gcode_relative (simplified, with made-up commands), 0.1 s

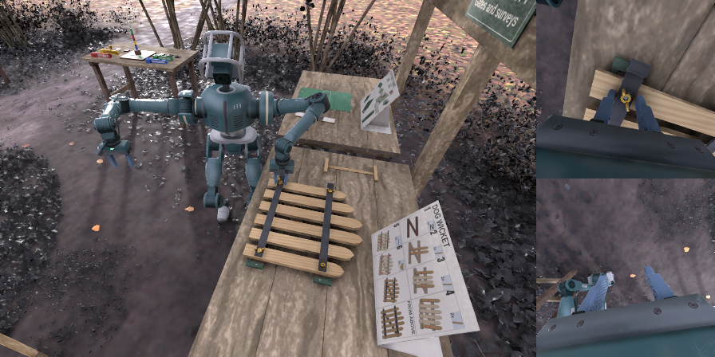R 426 -448 141, 0 0 -100, -1 -100 0, 64. L 442 281 55, 0 0 -100, 11 99 0, 36. Base. Camera 1356 187 922, -73 3 -68, 2 100 2

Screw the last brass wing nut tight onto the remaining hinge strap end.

T2 G91 G1 X0.0 Y0.0 Z13.0
